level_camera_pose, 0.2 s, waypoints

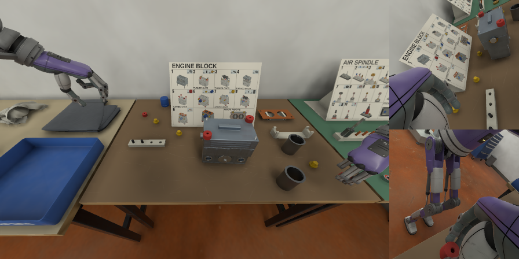R 466 383 180, 0 100 1, -87 0 -50, 19, tips 16 28 124, 24 62 125, 6 63 126, -10 42 56. L -322 223 354, 0 100 -1, -86 0 -50, 38, tips 15 -21 124, 23 -73 126, 7 -74 125, -10 -40 66. Base. Head 0 45. Camera 1265, 0 71 71, 100 0 0
R616596295500600501413500450019t500500500i500500500m500500500r500500500 L419556339500600499414500450038t500500500i500500500m500500500r500500500 B500500500 E500500

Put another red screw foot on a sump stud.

R616584295500600500413500450005t500519494i499492497m500489495r500501500
